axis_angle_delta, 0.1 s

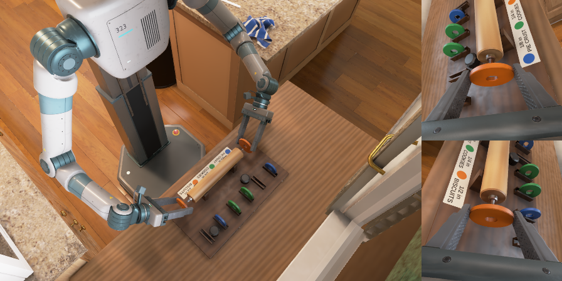R 497 -214 80, 28 74 -61, 91 0 42, 74. L 498 149 80, 28 -75 -60, -91 0 -43, 74. Base. Camera 839 -405 1248, -34 35 -87, 72 70 -1

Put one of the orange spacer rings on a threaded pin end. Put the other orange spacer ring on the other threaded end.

right position: -0.1 1.1 -0.1; rotation: -0.31 -0.95 0.00 0.4; gripper: 6.4
left position: 0.0 -1.1 -0.1; gripper: 6.4
base: 0.0 0.0 0.0
